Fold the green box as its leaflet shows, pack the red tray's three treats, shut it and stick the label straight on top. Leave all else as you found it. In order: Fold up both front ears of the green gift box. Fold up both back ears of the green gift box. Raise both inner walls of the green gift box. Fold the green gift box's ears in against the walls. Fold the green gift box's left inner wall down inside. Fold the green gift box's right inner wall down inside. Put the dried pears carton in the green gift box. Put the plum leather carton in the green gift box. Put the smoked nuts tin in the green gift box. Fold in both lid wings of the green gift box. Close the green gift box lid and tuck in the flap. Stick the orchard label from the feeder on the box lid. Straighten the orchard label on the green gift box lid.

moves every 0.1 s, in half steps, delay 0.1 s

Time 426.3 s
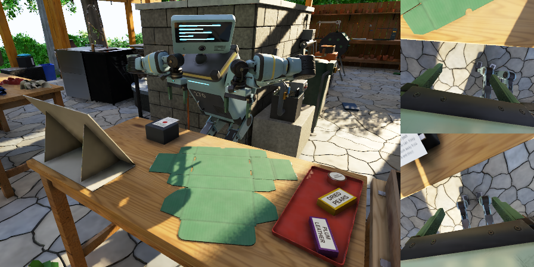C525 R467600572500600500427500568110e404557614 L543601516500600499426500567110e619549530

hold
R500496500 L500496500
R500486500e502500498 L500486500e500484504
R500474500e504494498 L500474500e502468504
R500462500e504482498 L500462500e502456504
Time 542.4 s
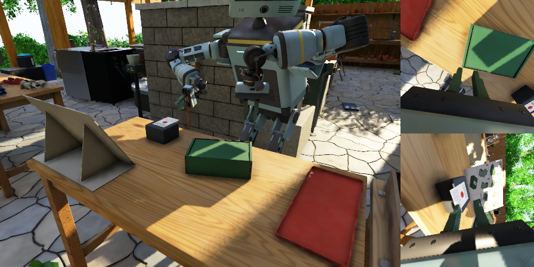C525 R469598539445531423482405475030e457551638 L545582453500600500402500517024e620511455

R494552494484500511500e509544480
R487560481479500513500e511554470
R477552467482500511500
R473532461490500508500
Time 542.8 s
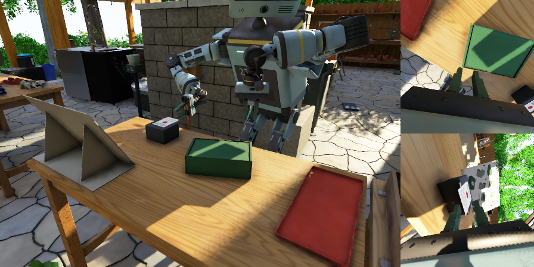C525 R466608536443517420490402486030e459559635 L545582453500600500402500517024e620511455

R475510465
R485500479
hold
L500500500
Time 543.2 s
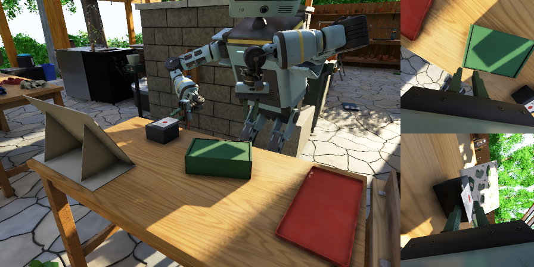C525 R462611530442513419492401489030e459562629 L545582453500600500402500517024e620511455

R500500502500500500470
hold
R500500500
hold
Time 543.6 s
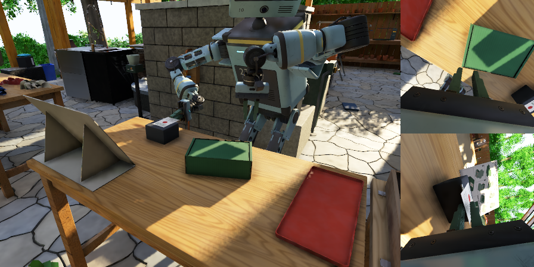C525 R462611530442513419492401489007e459562629 L545582453500600500402500517024e620511455

hold
hold
hold
hold
R502498502
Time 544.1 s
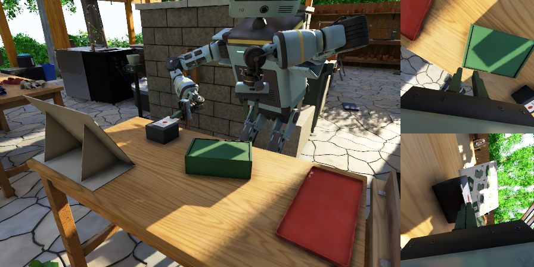C525 R462610530442513419493401489000e459562629 L545582453500600500402500517024e620511455

R504492504
R506482506
R508476510
R506472510e494480508
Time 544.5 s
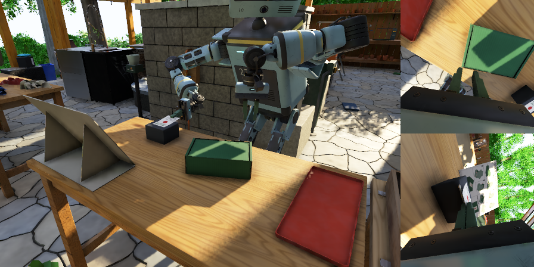C525 R462609531442514419492401489000e459561630 L545582453500600500402500517024e620511455

R506468510
R506462508
R506456502
R507446480502494500500
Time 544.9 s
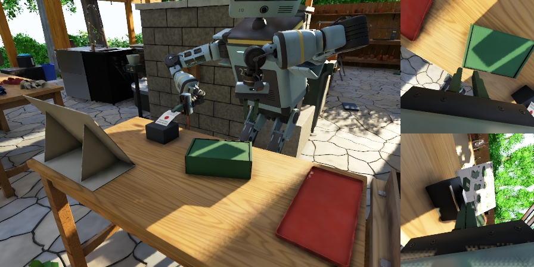C525 R464602533442514419492401489000e458557633 L545582453500600500402500517024e620512455

R510444454502490498500
R517462421502488498500e492474440
R526488393504486498500e498486408
R531498381504486500500e506496398
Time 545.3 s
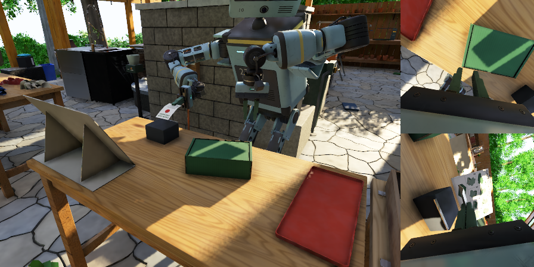C525 R466592524447515416492401487000e457552628 L545581453500600500402500517024e620512455

R531502381504486498500e514498400
R531502381504486498500e520498403
R531502381504486498500e526498405 L500500500
R531504383504486498500e534498407
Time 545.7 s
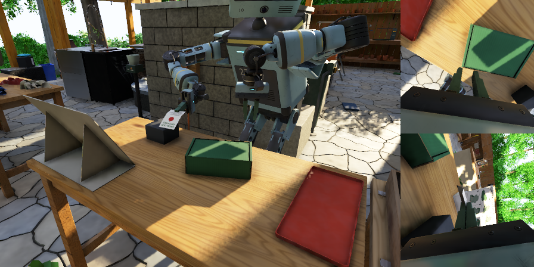C525 R472591497457518412493402483000e459551606 L545582453500600500402500517024e620512455

R531502383504486498500e540496409
R535504383504486498500e545498412
R540506389504486498500e549502414
R565504412504484498500e549500428
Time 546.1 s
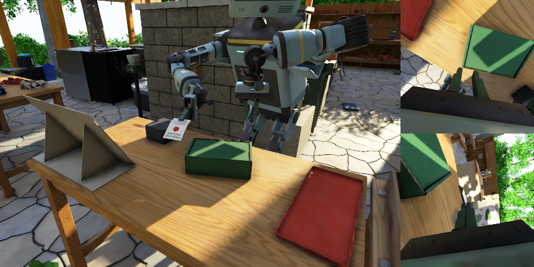C525 R479592472466521408493402480000e468551586 L545582453500600500402500517024e620511455

R594504444504484498500e544500442
R611502474504486498500
R612506496504488500500
R594502504502488500500
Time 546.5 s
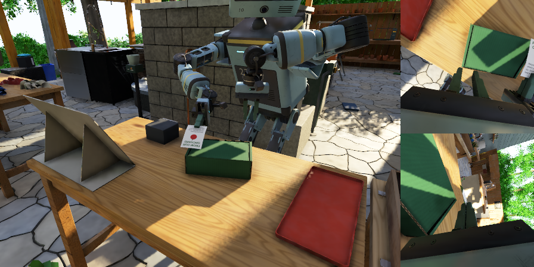C525 R497593458477524406494403476000e477551573 L545582453500600500402500517024e620512455

R570502505502492498500
R538502501
R514502501500498500500
hold
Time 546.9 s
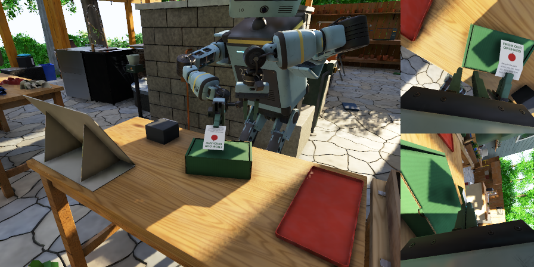C525 R513593459483526405495403474000e481552569 L545582453500600500402500517024e620511455

hold
R496516498e504504498 L478512491
R494532496e508514498 L457526480
R494536498 L437536474
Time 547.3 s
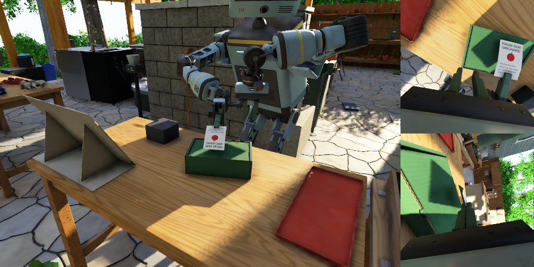C525 R513594458483526405496403475000e481552569 L543582452500600500402500517024e618512455

R498532502 L425542469
R502528504 L419544467
R502524506 L419546465
R502520506 L419548465
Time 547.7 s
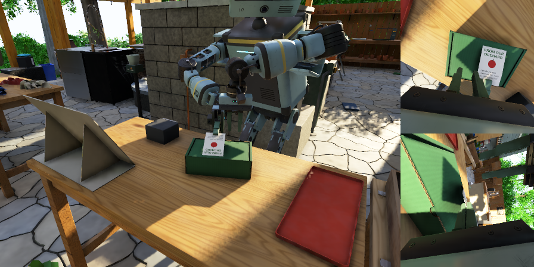C525 R512602459483526405496403475000e483557569 L528591446501600500402501517024e602518457

R500518506 L421550467e411548533
R500514506 L439556474e427546533
R500510504 L461560480
L482550487
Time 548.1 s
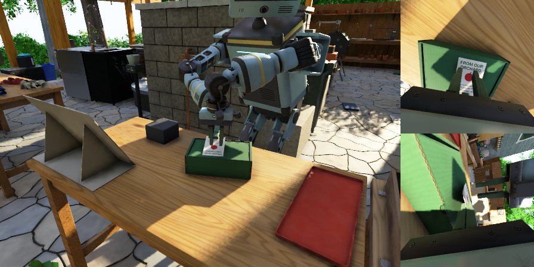C525 R512606460483526405496403475000e483560570 L513602439501600501402501517024e583529463

R502502500500500500510 L494540494
R502500500500500500509 L498520498
hold
L500512498500500500500
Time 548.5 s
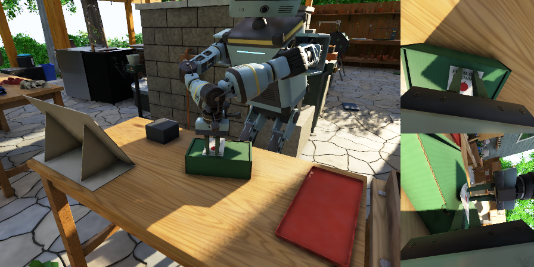C525 R513606460483526405496403475009e483561570 L510609437500600500402500517023e579535465

R500500506
R501496528
R506494552e471492525
R508498560e471494529
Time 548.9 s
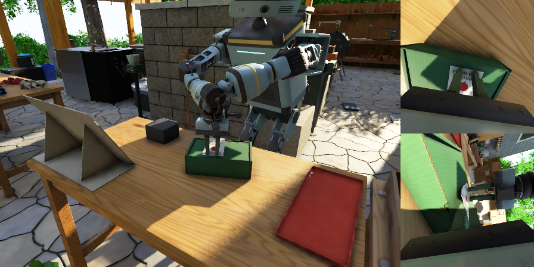C525 R513606463483526405496403475008e482561572 L510609437500600500402500517023e579535465

R508508554e479504527
R505534530e495522516
R502556504 L502512502
R496558488 L503512516
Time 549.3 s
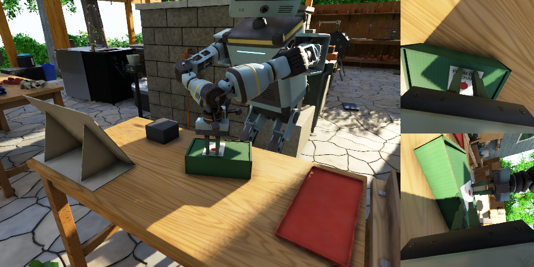C525 R515608474483526405496403475008e477562577 L510609437500600500402500517023e579535465

R497544486 L507512534
R500524492 L512514549
L514514557
R498504496 L514514559e510482494
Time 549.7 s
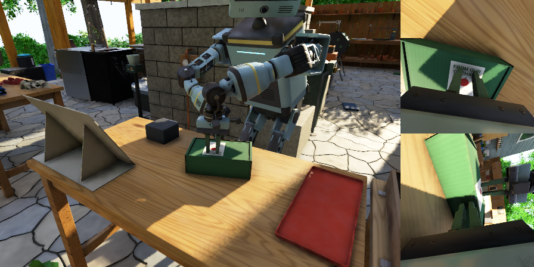C525 R515617472483525405496403475008e481568577 L511609442499600499402499517023e582532463

L512514560e510484496
L512514560e510490496
L514514563e508494496
L514514559e504492498
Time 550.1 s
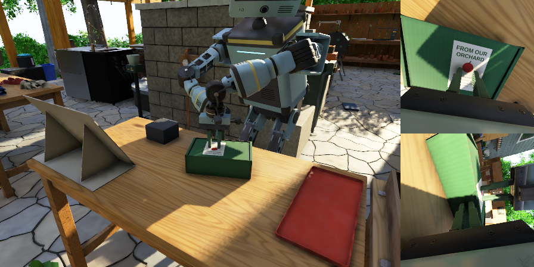C525 R515618472483525405496403475008e481568577 L513610453499600498401499517024e585528462

R496498500 L512508551504500498536
R485490521 L509482534
R470482549500500500540e459478536 L509450514
R448470562502500500540e444460554 L528424495
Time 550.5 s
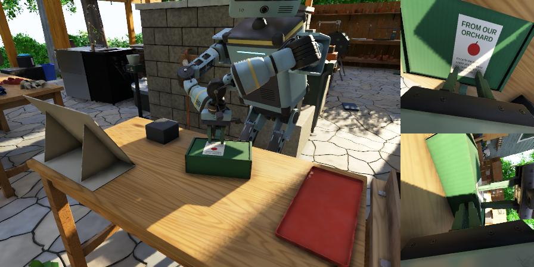C525 R514617474483526405496403475008e479568579 L515609462500600499402500517046e586525461

R430458559504500498540e438448564 L555420486
R418452549506500498532e441440566 L577428479
R417456537506500500500e452442562 L589444475
R429460525504500500500e464450551 L591446475
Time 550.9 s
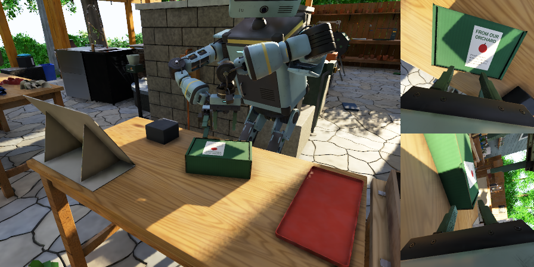C525 R500609487483528406495404472056e466558591 L525593460499600500402499517059e599516458

R447472518504500498500 L587452477
R472484509 L571460481
L551470486
R500502500 L526486493
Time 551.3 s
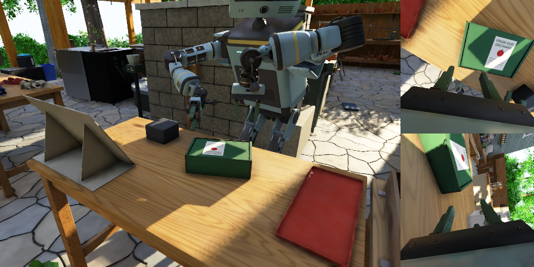C525 R488602491483531406494405470059e461549600 L543582455499600500402499517059e619511455

L508496496
hold
hold
hold
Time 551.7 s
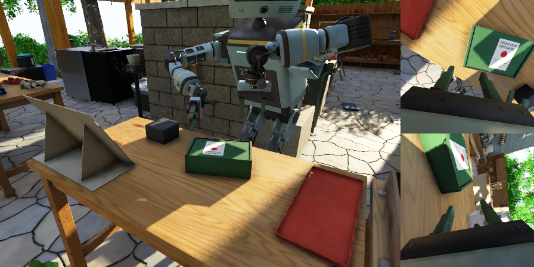C525 R488602491483531406494405470059e461550600 L547580454500600500402500517059e622511455

hold
hold
hold
hold
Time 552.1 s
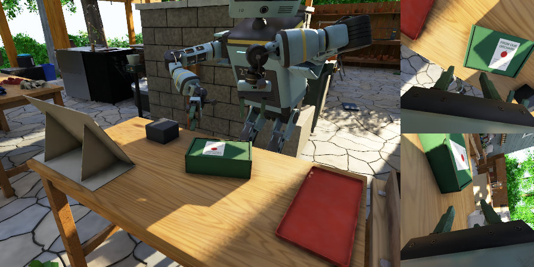C525 R488602491483531406494405470059e461550600 L547580454500600500402500517059e622511455

hold
hold
hold
hold
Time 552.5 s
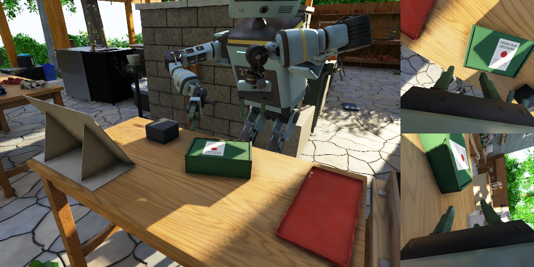C525 R488602491483531406494405470059e461550600 L547580454500600500401500517059e622511455

done
